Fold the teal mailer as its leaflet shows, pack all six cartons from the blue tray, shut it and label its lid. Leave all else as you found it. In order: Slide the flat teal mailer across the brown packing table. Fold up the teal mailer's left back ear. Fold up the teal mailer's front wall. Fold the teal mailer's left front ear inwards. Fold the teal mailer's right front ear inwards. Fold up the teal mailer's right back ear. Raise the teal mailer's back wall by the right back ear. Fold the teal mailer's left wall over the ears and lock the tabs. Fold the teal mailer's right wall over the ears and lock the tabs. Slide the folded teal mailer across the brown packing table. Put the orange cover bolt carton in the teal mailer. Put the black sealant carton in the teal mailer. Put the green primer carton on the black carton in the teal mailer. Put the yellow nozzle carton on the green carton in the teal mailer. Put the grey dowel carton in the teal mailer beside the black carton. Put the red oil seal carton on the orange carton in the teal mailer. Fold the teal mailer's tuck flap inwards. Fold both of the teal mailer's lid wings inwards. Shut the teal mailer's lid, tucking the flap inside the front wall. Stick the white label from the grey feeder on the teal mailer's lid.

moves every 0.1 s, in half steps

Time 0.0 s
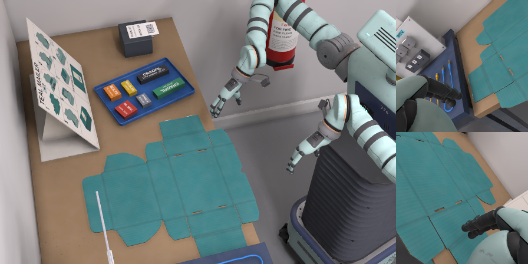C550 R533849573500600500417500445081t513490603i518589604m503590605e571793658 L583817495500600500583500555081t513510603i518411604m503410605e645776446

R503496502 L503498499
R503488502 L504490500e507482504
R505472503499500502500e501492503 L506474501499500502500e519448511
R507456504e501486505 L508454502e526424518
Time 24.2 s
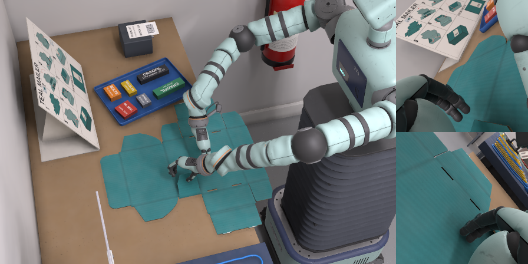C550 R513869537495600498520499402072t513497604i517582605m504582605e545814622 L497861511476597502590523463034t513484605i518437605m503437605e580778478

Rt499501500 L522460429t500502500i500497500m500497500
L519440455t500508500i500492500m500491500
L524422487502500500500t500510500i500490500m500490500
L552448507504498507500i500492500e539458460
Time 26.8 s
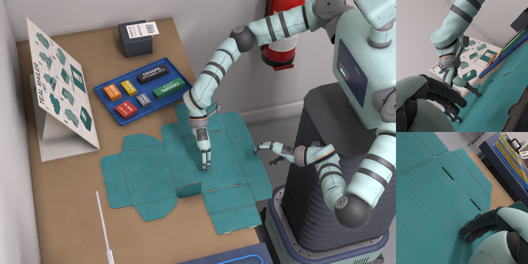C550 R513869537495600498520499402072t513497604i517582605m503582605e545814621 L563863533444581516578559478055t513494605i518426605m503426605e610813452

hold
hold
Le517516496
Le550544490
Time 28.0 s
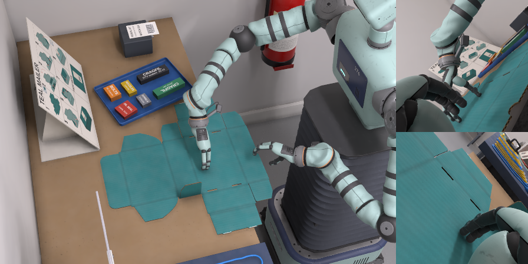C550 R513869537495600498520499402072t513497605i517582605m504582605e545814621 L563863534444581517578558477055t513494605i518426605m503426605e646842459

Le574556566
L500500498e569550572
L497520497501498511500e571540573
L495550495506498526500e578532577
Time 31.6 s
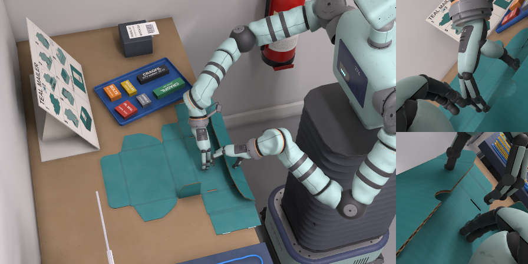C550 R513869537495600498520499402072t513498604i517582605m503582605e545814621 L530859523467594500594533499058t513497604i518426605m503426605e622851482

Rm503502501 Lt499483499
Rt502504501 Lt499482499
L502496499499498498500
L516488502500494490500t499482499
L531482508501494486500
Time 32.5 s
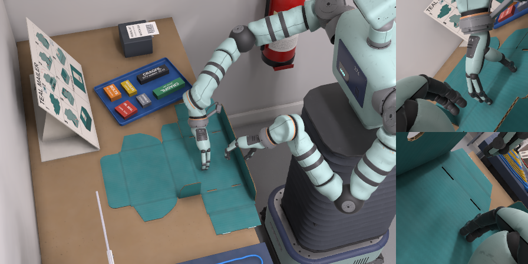C550 R513869537495600498520499402072t513497604i517582605m504582605e545814621 L543848523479598500598521504044t512483604i518426605m503426605e623854489

L572480450499492485500t501509500e535516507
Rt500504501m501501501 L585500440500490484500t501510500e555520501
L589506438500490482500t501508500
Rt500505501 L584518442499492485500
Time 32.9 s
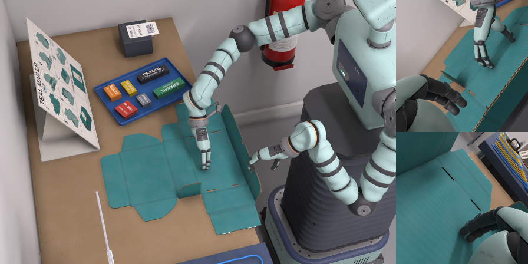C550 R513869537495600498520499402072t513497604i517582605m503582605e545814621 L561848511490600500599510511055t512493605i518426605m503426605e633858489

L572536452498492493500
L550564465494494507500
L525592481493496519500e632484458
L510576494493500519500e596484478
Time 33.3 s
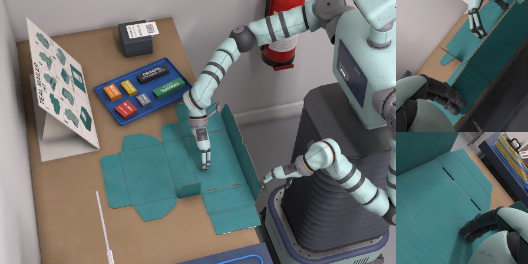C550 R513869537495600498520499402072t513497604i517582605m503582605e545814621 L570864504483598495598517514056t513495605i518426605m503426605e658857482

Rt500506501 L504534499495502511500e543492492
hold
hold
Rm502501501 L494500499
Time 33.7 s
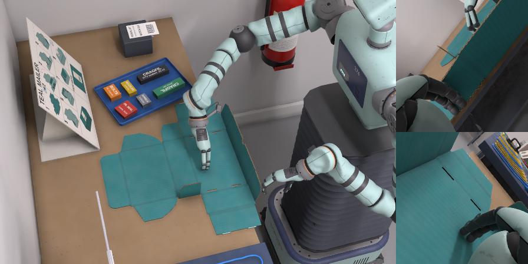C550 R513869537495600498520499402072t513498605i517582605m503582605e545814621 L570866504480598494597521513056t513495605i518426605m503426605e663856481

L466502489
L434502482502502500500
Rt501506501m502500502 L420500489
L419500503
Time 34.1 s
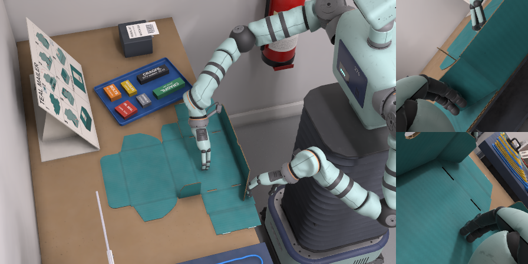C550 R513869537495600498520499402072t513497605i517582605m504582605e545814621 L556867502480598495597520512055t513495605i518427605m503427605e652856479

L425498527
L438496544500500500500
Rt500506501 L459496548501500494500e442502533
L479494544502500490500t500498500i500502500m500503500
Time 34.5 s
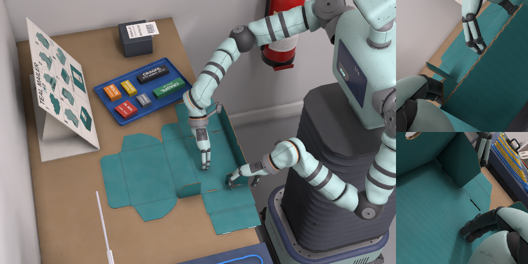C550 R513869537495600498520499402072t513498605i517582605m504582606e545814621 L545866511483598496598517513055t513495605i518427605m503426605e637857486

Rm501500501 L491494537502500490500t500497500m500501500
L497496528502500490500t501489500i500507500m500504500
L498494524502500492500t501479497i500513499m500507499
L499494522502502492500t502470493i500520497m500511498
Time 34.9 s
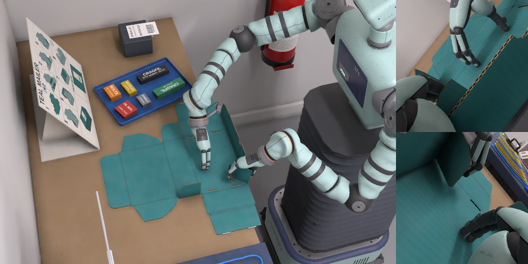C550 R513869537495600498520499402072t513497605i517582605m503582605e545814621 L544866517490599497599511513037t512485604i518437605m503433604e631858493

Rt500505500 L500496518502502492500i500515497e481498510
L498496516501500494500t504480494i500508498e482496500
L496494516503500495500t504485496i500502500e482494498
L498494516503500495500t505481494i500508498m500507500e484494500
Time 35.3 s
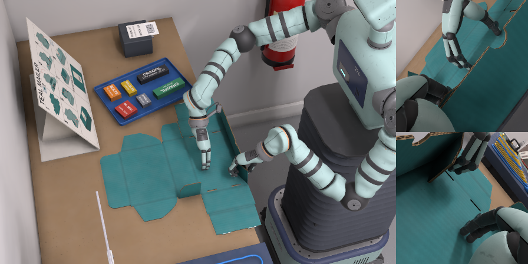C550 R513869537495600498520499402072t513497604i517582605m503582605e545814621 L545865520495600499599506513019t512474602i517446604m503439603e628857494

L499496514501500494500t504486497i500507499m500507500e486494499
Rt500506501 L499496512501500496500t503487496i500508498m500507500e487494495
Rt501507501m502500501 L501496513501500496500t504482493i499510497m500506499e487494493
L501498511501500496500t504485493e489494493
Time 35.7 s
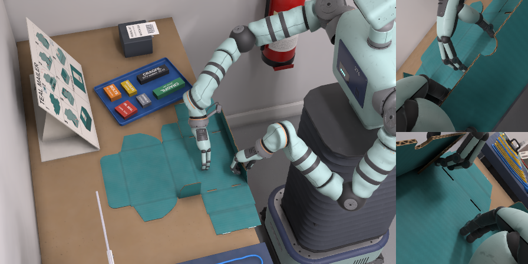C550 R513869537495600498520499402072t513497604i517582605m503582605e545814621 L545865523498600499599502513006t512468602i517450603m503448603e626856493

L501498511t504483493i500511496m500506499e492494492
Rt501508501 L503496511502500499500t504487495i500510497m500504500e492496492
Rt501508501 L503496511t504490497i500508498m500502501e495498497
Rt501509502 L503498511500502498500t503494499i500506499m500499501
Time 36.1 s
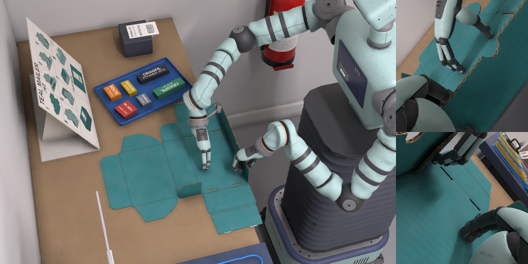C550 R513869537495600498520499402071t512498604i517582605m504581605e545814621 L546865524499600500599501513005t512469602i516451604m503452603e624855491

Rm501501502 L502498509500502498500t503497500i501503500m500497501
Rt501509502 Lt502498500i501501500m500498501
Rm500502501 L499498504t501498499i500500499m500501500
Rm500502501 L500496502t500499499i499500499
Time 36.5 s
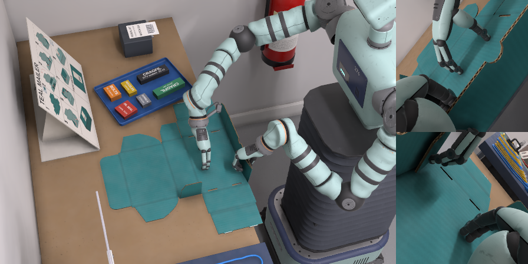C550 R513869537495600498520499402070t512499605i517582605m504582605e545814621 L546864525500600500599500513008t512471603i517450604m503451604e624855492

L498492500t500500499i499499500m500500499
L498492500t500500499i500498500m500498499
Rt502506500m500501501 L500492500t500501499i500497500m500497500
R503512503502500500500t501503500i500496500m499498501 L500486498i500497500m500497501
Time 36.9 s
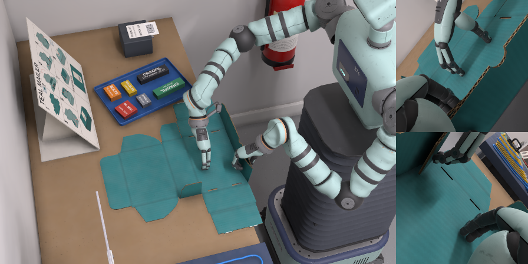C550 R513869537495600499521500402070t512499605i517582605m504582605e545814621 L546863525500600500599500512013t512473603i516447604m503449603e624855493

R504478516502504500500i500494500m499495500e492482523 L500464498t500509501i500490501m500490502e477488492
R504446532500510500500i500494500e487464552 L500440500t500515501i501485500m500487501e463482493
R509450566498522501500t500502499i500495500 L502428500t500516501i501484500m500489501e456476495
R515476598495532503500m500496500 L503430503500502500500t500509501i501495501m500497501e455472489
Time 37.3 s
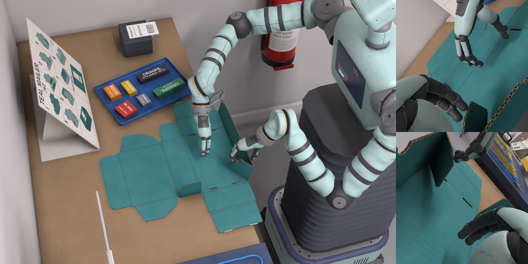C550 R514862548493600498508499400060t513503605i517574605m503577605e543808633 L546851525500600500599500512042t512488604i517431605m503437605e617852492

R520492612495536503500t500502499m500496500 L497454503500514500500t500509500i501498500m500495500e465472475
R518496611496536501500t500505500i500496500 L487482501498530500500t500503500i500499500m500494500
R516498609496536501500t500502500i501500500 L482496498498536500500t500501500i500499500
R516498609496538501500i500501500 L482498498500536500500t500498500
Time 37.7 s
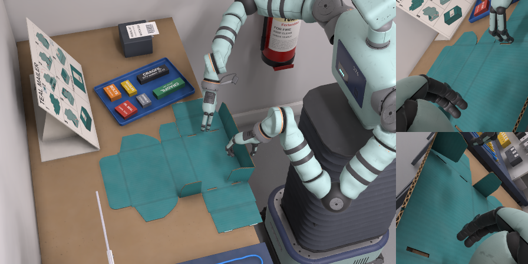C550 R517861572490599497480495402054t513506604i518572605m503574605e551804660 L543847525500600499600500491049t512492604i517430605m503431605e612847486

R516498611496538501500 L484496500500536502500
R516498609496536501500 L485494501500536502500
R520498594495536503500 L485496501500536502500
R527500575495536503500 L484496500500536502500
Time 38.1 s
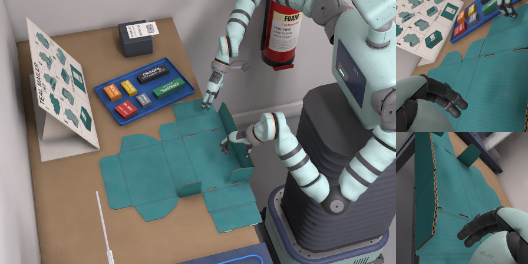C550 R521861594487599496454490412055t513505604i517573605m503574605e564799679 L539846526498600498593501463048t512491604i518430605m503431605e610843480

R538504548496536501500 L482496498500536500500
R543506525496536501500 L484496498500536500500
R547504511493538502500 L484496498500536502500
R550504504493538502500 L484496498500536502500
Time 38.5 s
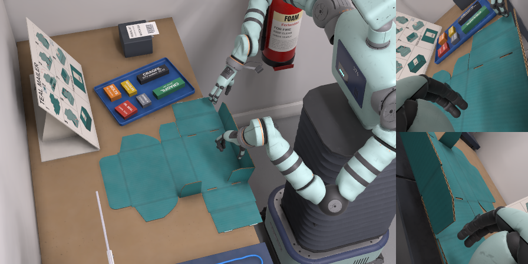C550 R530862600485599495431486429055t513505604i517573605m503574605e574802686 L534846525498600498579501439048t512491604i518430605m503431605e607840478

R551506500493538502500 L484494500500536502500e482486506
R551506500493538502500 L484496500500536502500e479486509
R552506496493538502500 L485498501500536502500e478484507
R551506486493534502500 L485498501500536500500e475484508
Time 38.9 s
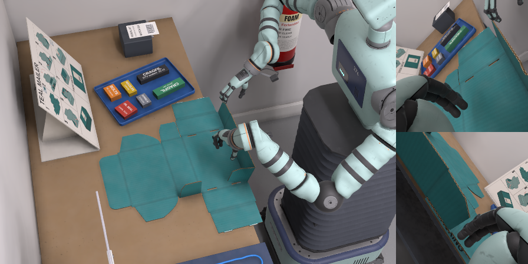C550 R541864600481598494414481452055t513505604i517573605m503574605e582814687 L530846526497600498559501420048t512491604i518430605m503431605e602836479

R543508453496526501500 L484500500498536501500
R533508424498516500500 L481508503498536501500
R521502441 L478530507500532502500
L479550509500526502500
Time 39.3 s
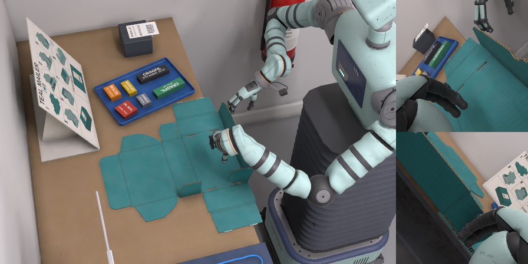C550 R546866588481598494410480461055t513505604i517573605m503574605e584834675 L525851527496600499537500407048t512491604i518430605m503431605e597833482

L482572516
R504498501 L485582521498504500500
L493554513
L500516502
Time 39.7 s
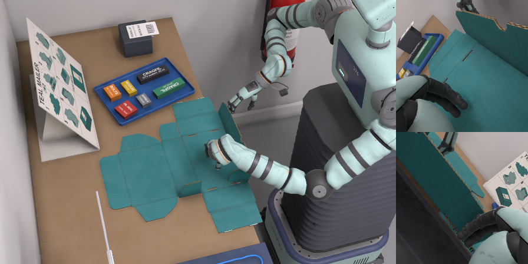C550 R547866589481598494410480461055t513505604i517573605m503574605e584835674 L522864530496600498533499405048t512491604i518430605m503431605e597836489

hold
hold
hold
L502498500
R500498498 L504498501
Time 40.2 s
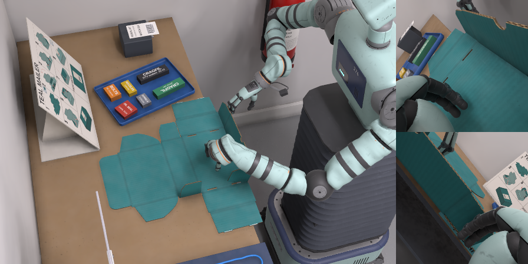C550 R547866588481598494410480461055t513505604i517573605m503574605e584835674 L522864530496600498533499406048t512491604i518430605m503431605e597836489

hold
L504496499
hold
hold
hold
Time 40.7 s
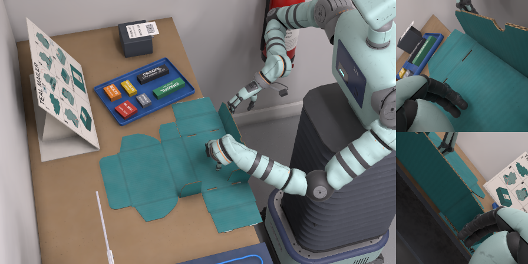C550 R546866588481598494410480461055t513505604i517573605m503574605e584835674 L523864530496600498533499406048t512491604i518430605m503431605e597837488

L499514506501496502500
R496498499 L498530510501492502500
R467500500500498502500 L501530506
R435500496500494502500 L501524502
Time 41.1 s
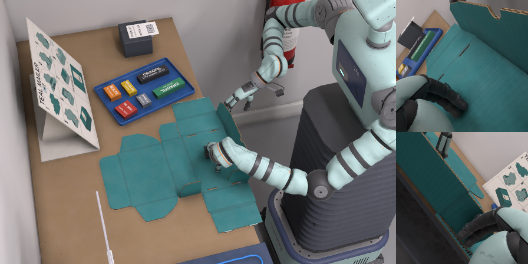C550 R541866588480598494411479460055t513505604i517573605m503573605e582833674 L522869532495600499536501407048t512492604i517431605m503431605e599839490

R424500481 L502518499
R429500464500498500500e452496461
R444498443m500501500e454510443
R464496429e461522433 Lt502498501i501499501
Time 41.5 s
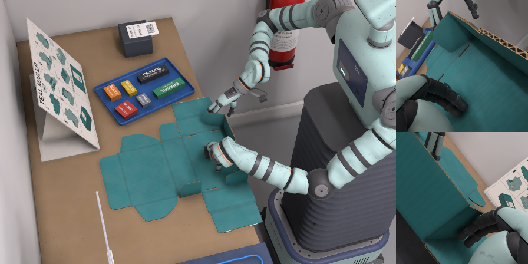C550 R528866579480598494411480458055t513505604i517573605m503574605e572832667 L522869532495600499536501407049t512492604i517431605m503431605e599838491

R488494433501500496500
R503494445504500493500t500502500i501498500m500497500
R510494459504500491500t500505500i501496500m500498500
R512494470502498490500t500511500i500492500m500496500 Lt501497500
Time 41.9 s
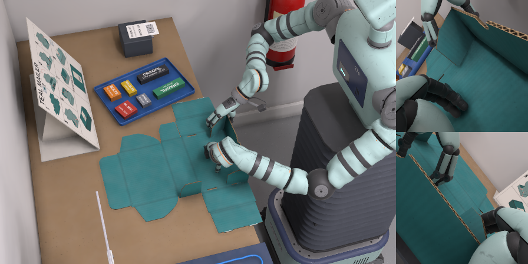C550 R528866568486599496410486458050t513508604i518570605m503572605e567837654 L522869532495600499536501407048t512492604i518431605m503431605e598838491

R512494476502498492500t501521498i500487499m500494499
R512494478502500492500t502528493i499482497m500490498 Li501498500
R509496482502500492500t502522495i500487498m500493499
R508494483501500494500t503518495i500493499 Lt502497501
